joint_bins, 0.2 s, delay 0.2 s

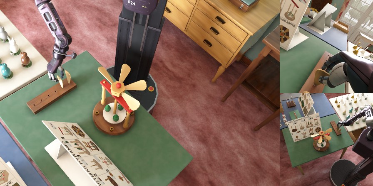R joints 67 65 -115 108 11 -46 126, 444 -280 122, 9 25 -96, 86 -50 -5, 15, tips 13 25 105, 20 53 105, 5 53 105, -8 33 55, -18 33 50. Torso joints 811. Base. Camera 1077 161 1284, -51 -2 -86, -28 95 14

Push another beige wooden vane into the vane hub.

128 128 128 127 128 128 128 18 128 132 128 128 125 128 128 124 128 128 128 128 128 128 128 128 128 128 128
